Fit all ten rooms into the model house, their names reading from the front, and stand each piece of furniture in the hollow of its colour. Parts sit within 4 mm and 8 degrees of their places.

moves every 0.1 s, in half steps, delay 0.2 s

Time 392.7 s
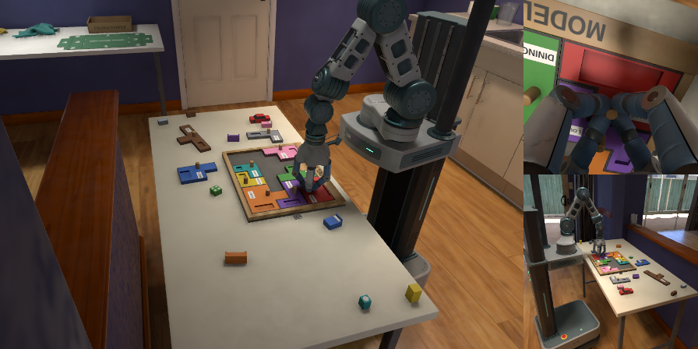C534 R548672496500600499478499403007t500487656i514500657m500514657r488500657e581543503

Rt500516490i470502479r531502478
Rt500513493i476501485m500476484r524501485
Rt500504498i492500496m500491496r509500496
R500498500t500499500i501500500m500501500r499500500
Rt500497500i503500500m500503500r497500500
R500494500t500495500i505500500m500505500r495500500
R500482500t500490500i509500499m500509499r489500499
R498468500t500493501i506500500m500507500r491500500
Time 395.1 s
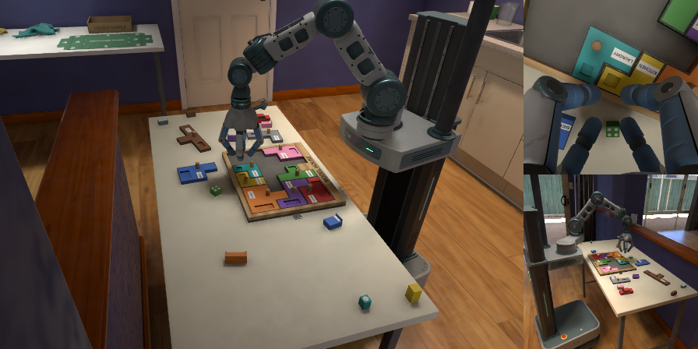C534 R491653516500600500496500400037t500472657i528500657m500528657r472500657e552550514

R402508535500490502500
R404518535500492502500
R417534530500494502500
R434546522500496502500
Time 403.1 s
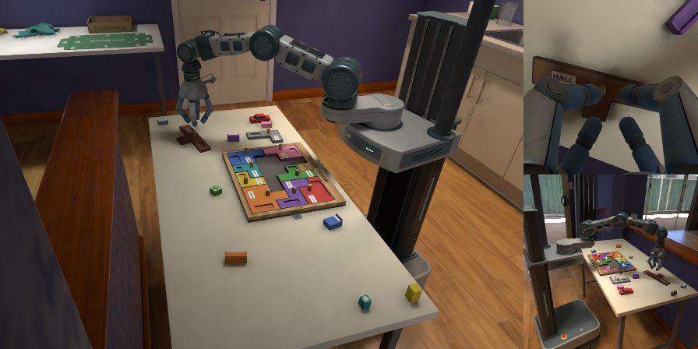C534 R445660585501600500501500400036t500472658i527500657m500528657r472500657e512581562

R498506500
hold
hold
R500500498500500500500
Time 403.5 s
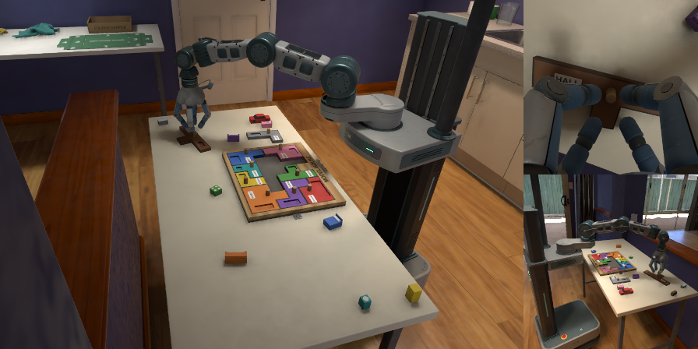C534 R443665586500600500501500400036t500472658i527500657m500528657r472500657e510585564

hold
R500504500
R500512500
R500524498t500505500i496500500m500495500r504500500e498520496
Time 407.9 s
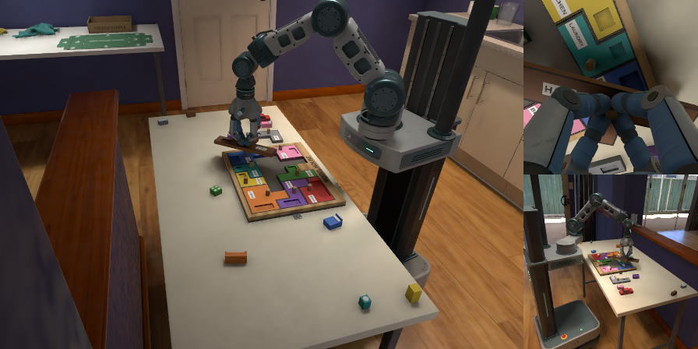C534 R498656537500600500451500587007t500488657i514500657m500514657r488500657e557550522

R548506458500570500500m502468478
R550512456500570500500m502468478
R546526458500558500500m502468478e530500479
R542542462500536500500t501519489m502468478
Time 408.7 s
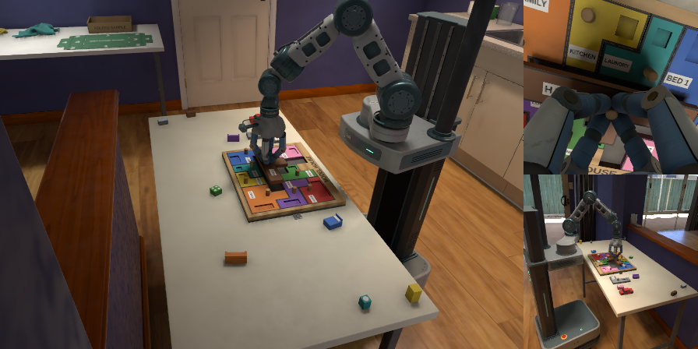C534 R516665521500600500524500597007t500488657i514500657m500514657r488500657e565549515

Rt501519489m502468478
Rt501519489m502468478
Rt501519489m502468478
R500500500500500498500t501519489m502468478
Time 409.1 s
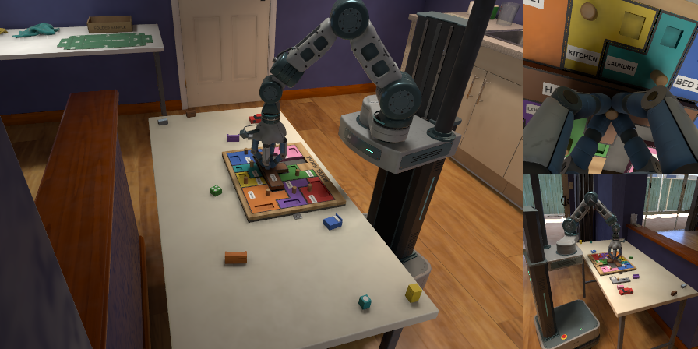C534 R516668522500600500523500597007t500488657i514500657m500514657r488500657e564550515

R500502498500498498500t501519489m502468478
R498506498502498498500t501519489m502468478
R500508500t501519489m502468478
R500512500t501519489m503468478
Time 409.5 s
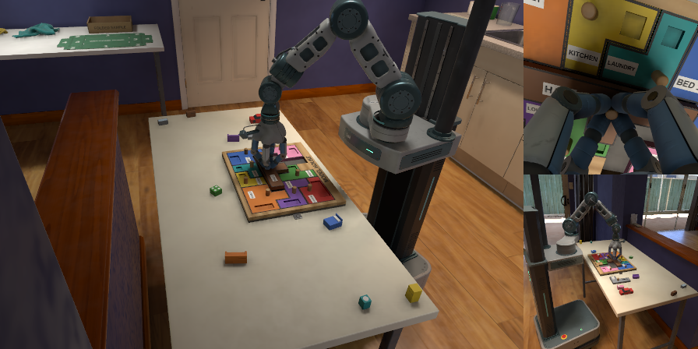C534 R516669521501600501523499597007t500488657i514500657m500514657r488500657e564550515

R500516500t501519489m503468478
R500514500t501519489m503468478
R500510500t501519489m503468478
Rt501519489i468500478m503468478
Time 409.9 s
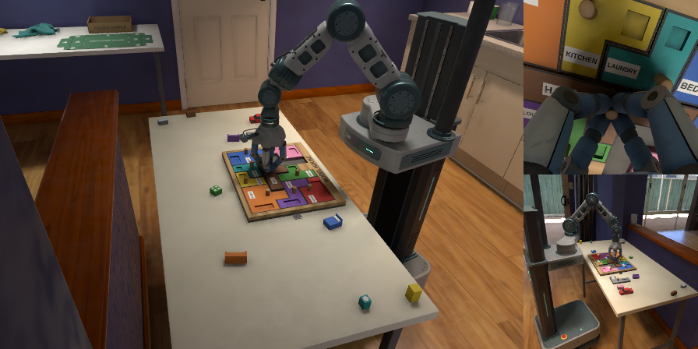C534 R516672521501600501523499597007t500488657i514500657m500514657r488500657e562552515

Rt501519489m503468478
Rt501519489m503468478
Rt501519489m503468478
Rt501519489m503468478
Rt500510495i483500490m502483490r516500490
Rt500501500i501500500m500501500r501500500
R500498500t500498500i502500500m500502500r498500500
R500498500t500496500i504500500m500504500r496500500
R500490500t500490499i509500499m500509499r490500499
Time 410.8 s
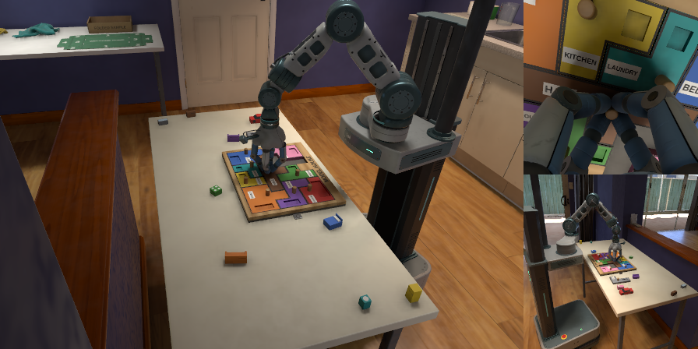C534 R516672521501600501523499597010t500487657i516500657m500516658r486500657e562552515

R500476500t500489500i510500500m500509500r490500500
R501456506t500490500i510500500m500509500r489500500
R501436516500498500500i505500500
R500432538500494500500i502500500
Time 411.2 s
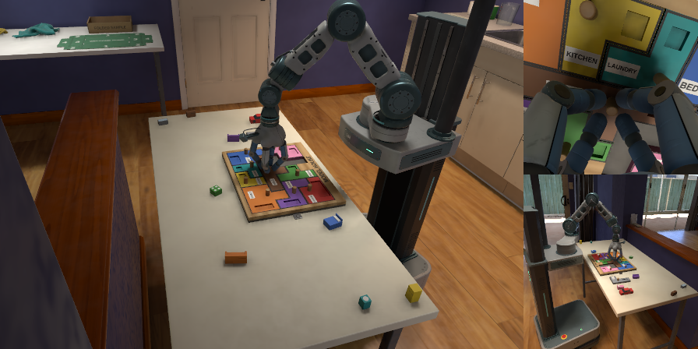C534 R516668521501600501523499597029t500476657i525500657m500524657r477500657e565549515

R502442568500490500500
R502460591498486498500
R503478601498482498500
R502492603500482500500e490506543
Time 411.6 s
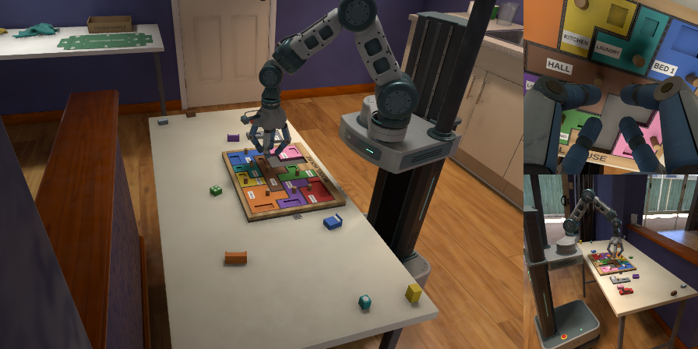C534 R516655532500600501517499599036t500472657i528500657m500528658r472500657e570544519

R502498605500482500500e488510545
R504500605500482500500
R502502605500482500500
R502500605500482500500
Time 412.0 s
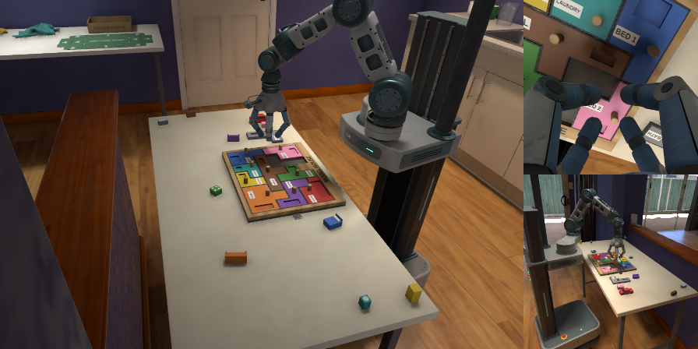C534 R517653554501600500504500600037t500472657i528500657m500528658r472500657e567545529

R504500605500482500500
R502506605502482502500
R502512603502482502500
R503524593500484500500
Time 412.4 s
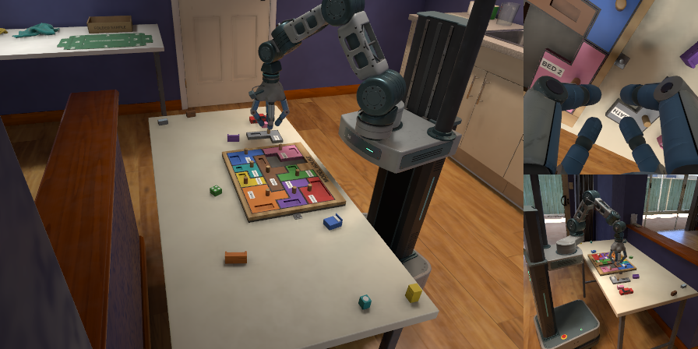C534 R517654576501600500490500600037t500472657i528500657m500528658r472500657e562548540

R503542579500488500500
R501550554500492500500e480534544
R500542526e488528525
R499528508
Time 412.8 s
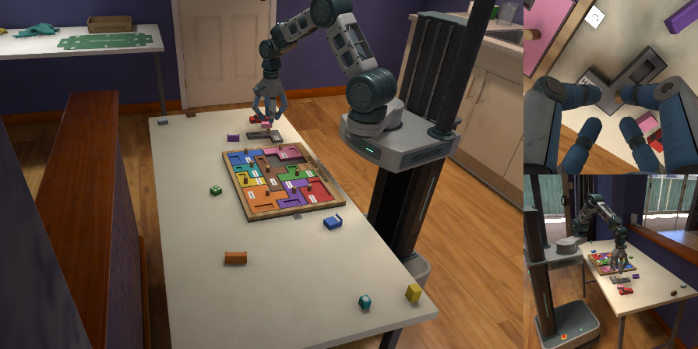C534 R518661595500600499480501598037t500472657i528500657m500528658r472500657e556554553

hold
hold
hold
hold
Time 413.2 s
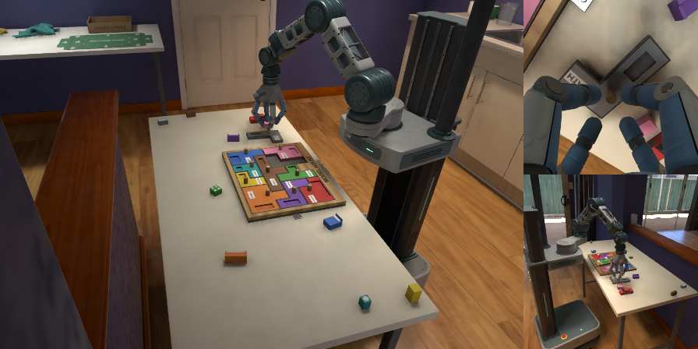C534 R518666597500600499479501598037t500472657i528500657m500528658r472500657e555556554

R500510500
R500520500t500504501i496500501m500495500r504500501
R500530500
R500534500t500504500i495500500m500495500r505500500
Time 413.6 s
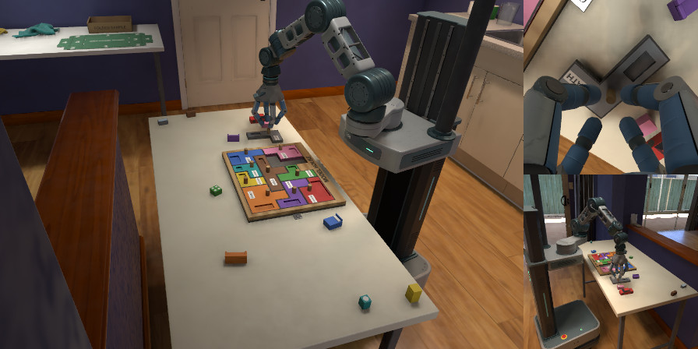C534 R518666597500600500479500598037t500472657i528500657m500528658r472500657e555556554

R500530500t500506500i494500500m500495500r506500500
R500522500t500506500i494500500m500495500r506500500
R500512500t500505500i495500500m500495500r506500500
Rt500506500i494500500m500495500r506500500
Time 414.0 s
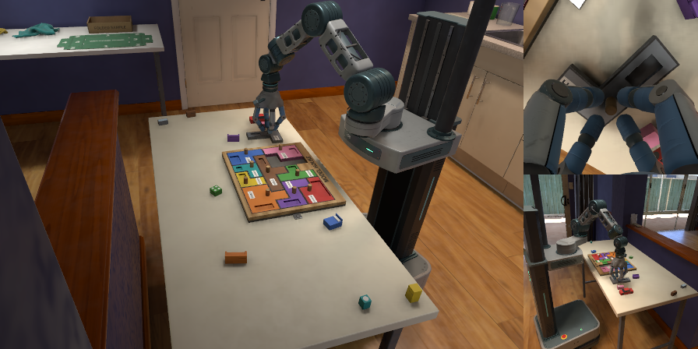C534 R518673597500600499479501598026t500478658i523500658m500522658r477500658e553559556

Rt500506500i494500500m500495500r506500500
Rt500506500i494500500m500495500r506500500
Rt500502500i494500500m500497500r506500500
Rt500508495i488500493m500488493r512500493
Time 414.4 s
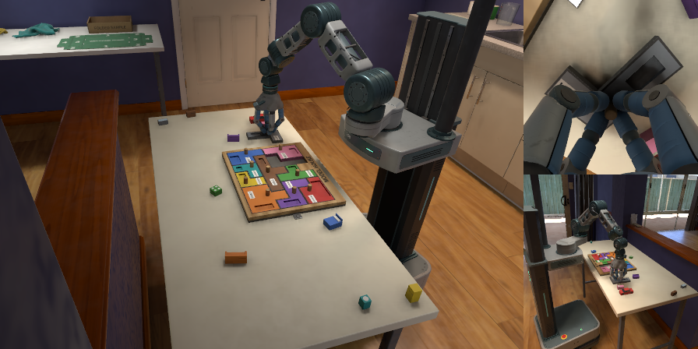C534 R518674597500600500479500598012t500486658i515500658m500516658r484500658e553560557

Rt500516490i476500485m500476485r524500485
Rt500522486i468500476m500468477r532500476
R500498500t500520487m500469478
R500482500r531500478
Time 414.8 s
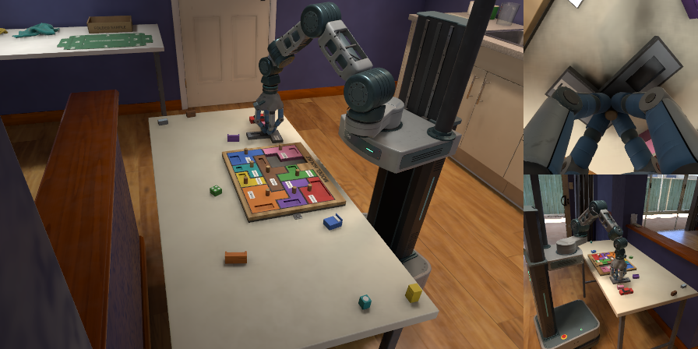C534 R518674597500600500479500598008t500488657i513500658m500515657r486500658e553560557

R500464498i470500478
R503440484500498500500
R507424469500490500500
R508438459500468500500
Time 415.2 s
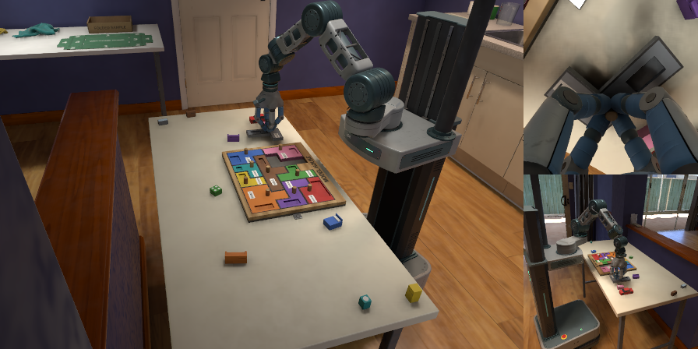C534 R518669596500600500479500598007t500488657i513500657m500514657r487500657e555556554

R508464457500444500500
R508482459500432500500e523488468
R508488461500430500500e521492472
R508492461500430500500e521496474
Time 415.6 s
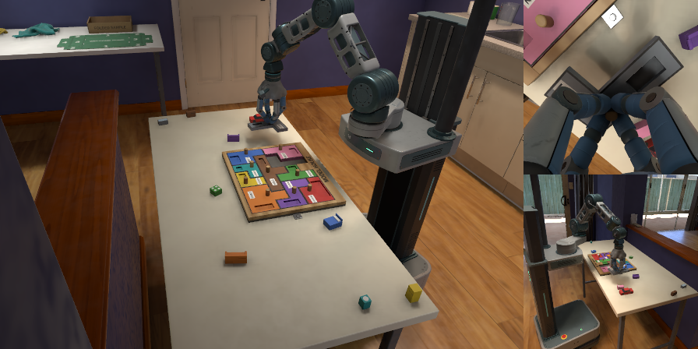C534 R519658589500600500458500591007t500488656i513500657m500514657r487500657e560550547

R506494460500430498500e517494473
R506496460500430498500
R508498461498430498500
R508498461498430500500
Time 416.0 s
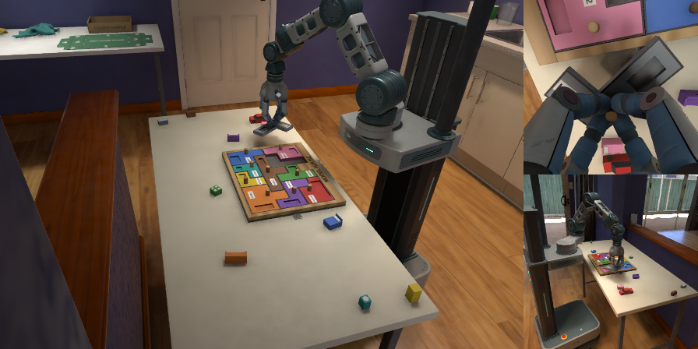C534 R521656579500600500415500552007t500488656i513500657m500514657r487500657e565548540

R508500461500430500500
R508500461500430500500
R508500461500430500500
R508498463500430500500
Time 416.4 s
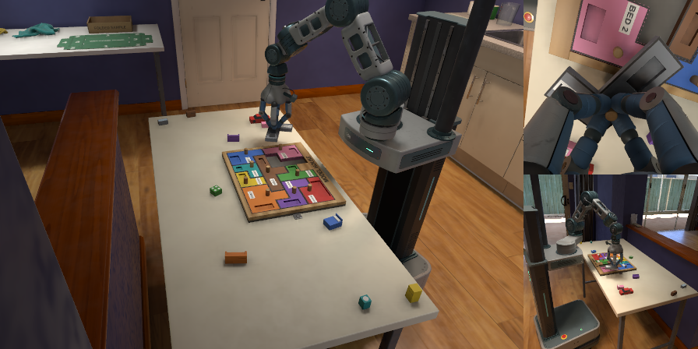C534 R523656571500600500400500503007t500488656i513500657m500514657r487500657e568547535

R508498461500430500500
R506500460500430500500
R506500460500430498500t500519489
R508500463500430500500e522502482
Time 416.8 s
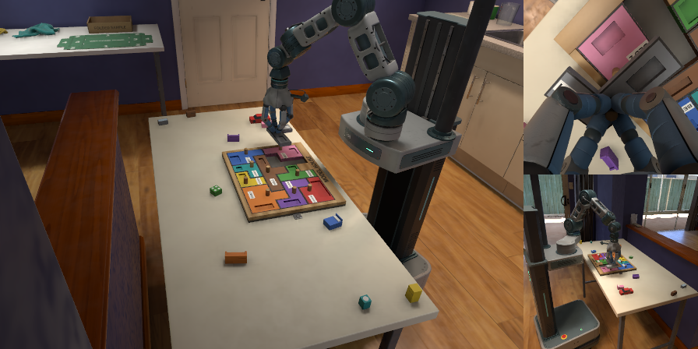C534 R524656563500600500411500453007t500488656i513500657m500514657r487500657e571545531

R508500461500430500500
R508502461500430500500
R506504460500430500500
R506506462500430500500
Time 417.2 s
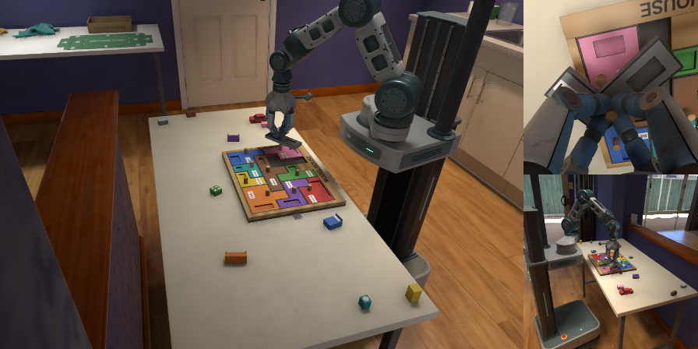C534 R526656554500600500446500416007t500488657i513500657m500514657r487500657e575545527

R509506463500430500500
R508510461500430500500
R506514460500434500500
R508530459500450500500
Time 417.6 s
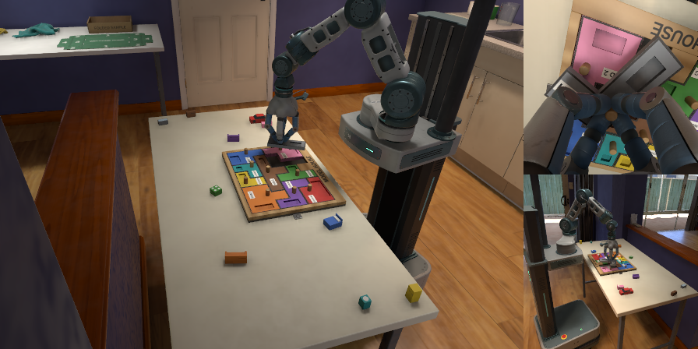C534 R527657547500600500489500401007t500488657i513500657m500514657r487500657e577545524

R508542463500470500500
R504544476500486500500
R501534492500496500500t500518489i469501478r531501477
R500518500
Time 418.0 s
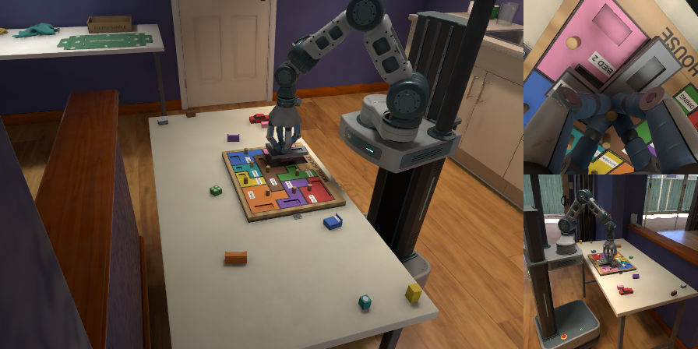C534 R529665538500600500527500404007t500488657i513500657m500514657r487500657e575547522

R500506500
hold
hold
R500506502498500500500
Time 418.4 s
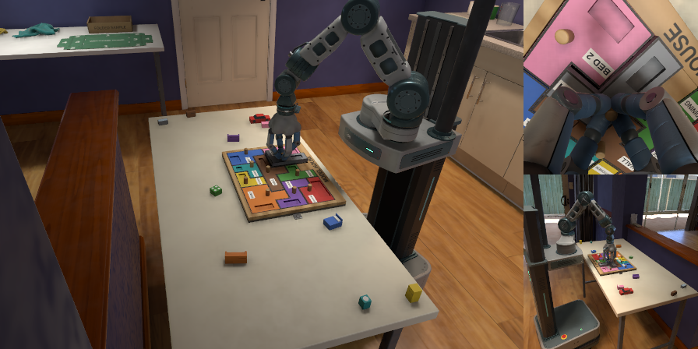C534 R529668537500600500527500404007t500488657i513500657m500514657r487500657e574549522

R500512502
R500516502498500498500
R500516500e491516505
R500514500
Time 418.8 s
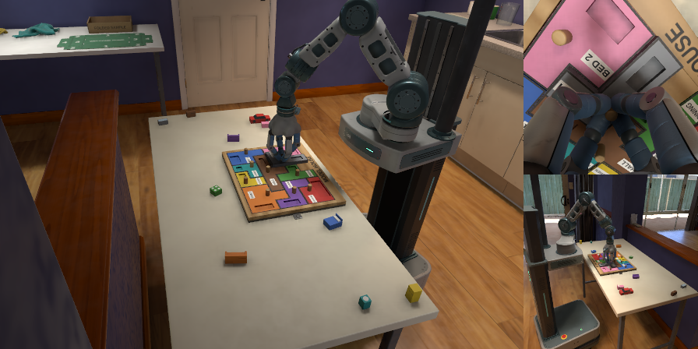C534 R529670538501600499527499404007t500488657i513500657m500514657r487500657e572550523

hold
R500502500
hold
hold
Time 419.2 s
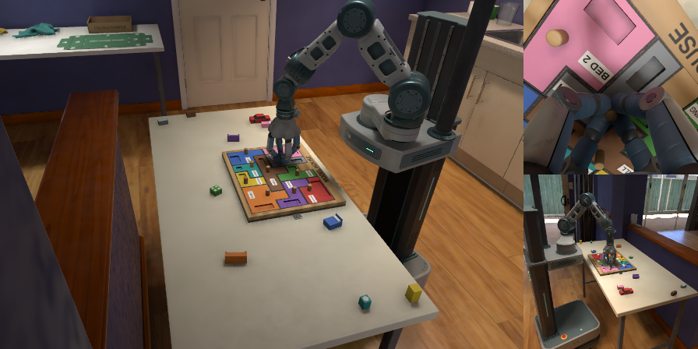C534 R529672538501600499527498404007t500488657i513500657m500514657r487500657e572551524

Rt500509495i483501490m500483490r517501490
R500498500t500501500i501500500m500500499r501500500
Rt500498500i502500500m500502500r498500500
R500494500t500496500i504500500m500504500r496500500
R500482500t500489499i510500499m500509499r490500499
R500464498t500498500i502500500m500501500r498500500
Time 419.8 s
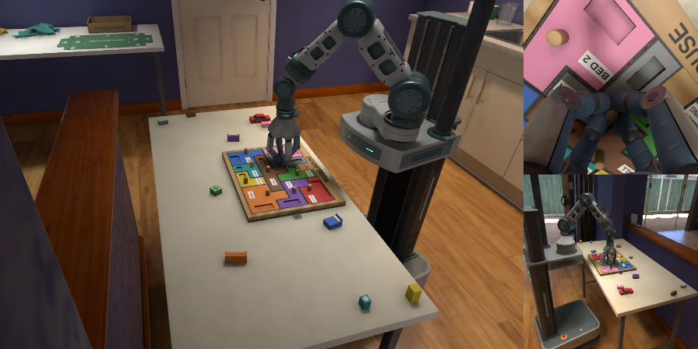C534 R529672538501600499527499404013t500485657i516500658m500517657r484500658e572551524

R503440486500502500500t500491500i509500500m500508500r491500500
R509426471500506500500
R518434439500522500500t500494500
R524454414500542498500
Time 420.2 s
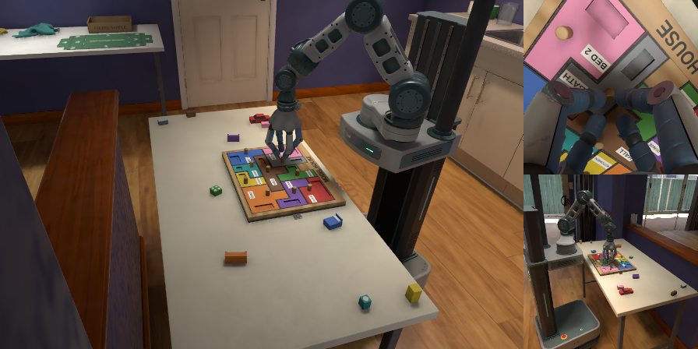C534 R530660535500600499525499403030t500475657i524500658m500525657r475500658e579545520

R526474398500556498500
R528490394500564498500
R528498394500568500500
R528500394500570500500
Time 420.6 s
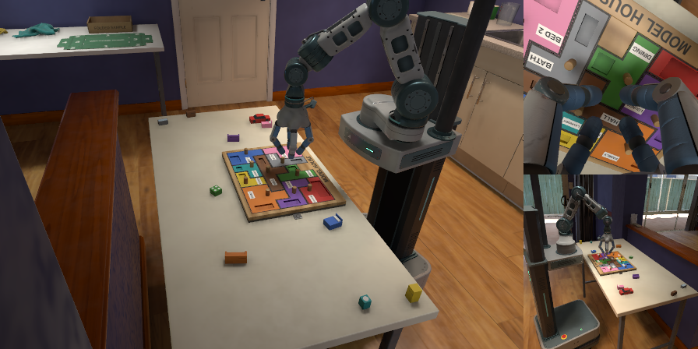C534 R535654517500600499495499400035t500474657i527500658m500527657r473500658e587541514

R528500394498570500500
R530500394498570498500e525506470
R530500394498570498500
R530500394500568500500
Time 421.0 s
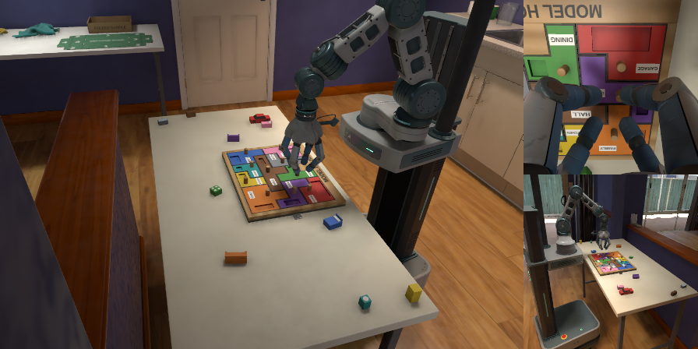C534 R541654495500600499447500415035t500474657i527500658m500527657r473500658e593540506

R526500394500568500500
R526500394500570500500
R530500394498570500500
R528500392498570500500
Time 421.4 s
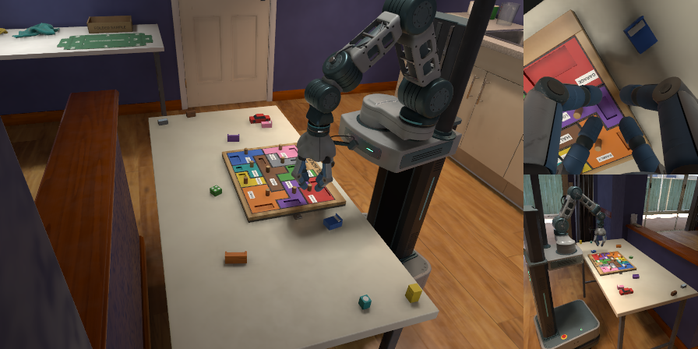C534 R547654472500600500412500452035t500474657i527500658m500527657r473500658e596542498

R528500394498570500500
R528500394500568500500
R528500394500568500500e508530453
R528500394498570500500
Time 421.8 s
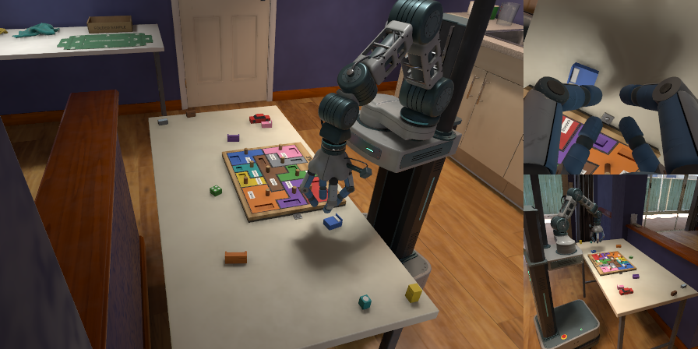C534 R554654447500600500400500507035t500474657i527500658m500527657r473500658e598546485

R528500394498570502500
R526500394498570502500
R528500394498568500500
R528500394498568500500
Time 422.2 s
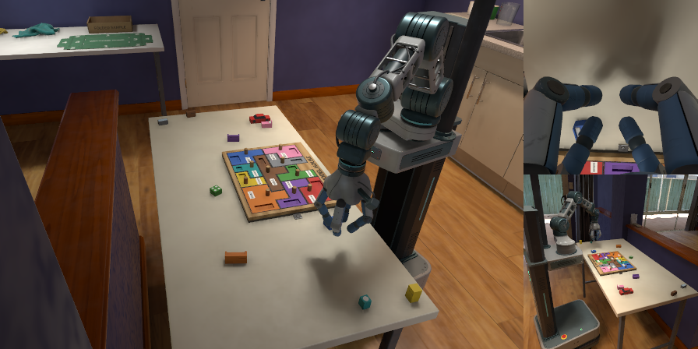C534 R560654427500600500413500549035t500474657i527500658m500527657r473500658e599552477

R528506394500568500500
R528516396500564500500
R525532408498550500500
R519546425498534500500
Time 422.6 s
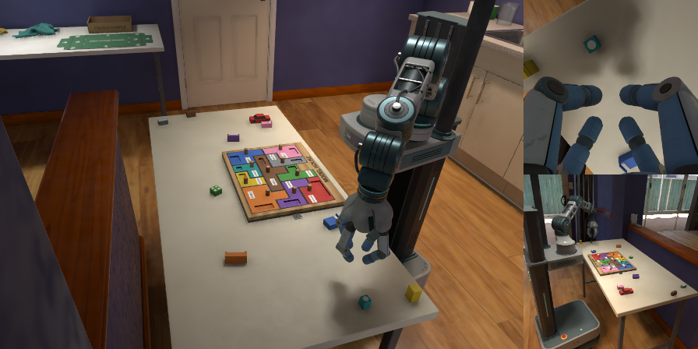C534 R567655402500600501451499587035t500474657i527500658m500527657r473500658e598565461

R510548453498518500500e495558467
R502542478
R500524496
hold
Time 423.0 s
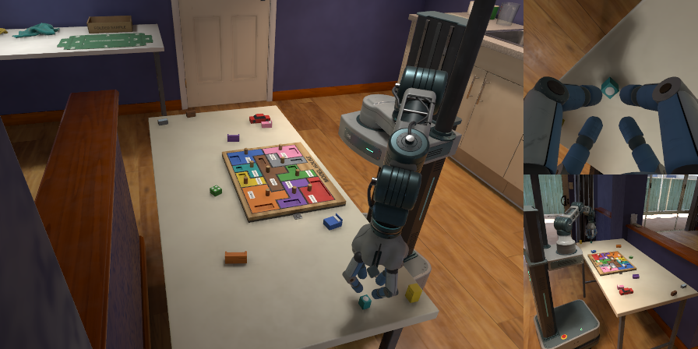C534 R570664390500600501466499594035t500474657i527500658m500527657r473500658e597577453

hold
hold
R500508500
R498518500
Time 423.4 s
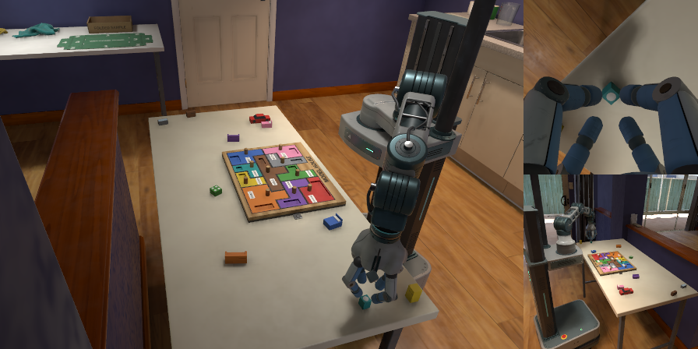C534 R570665390500600500466500594035t500474657i527500658m500527657r473500658e597577453

R498528500
R498532500t500504500i495500500m500496500r505500500
R500530502
R500522500i495500500m500496500r505500500
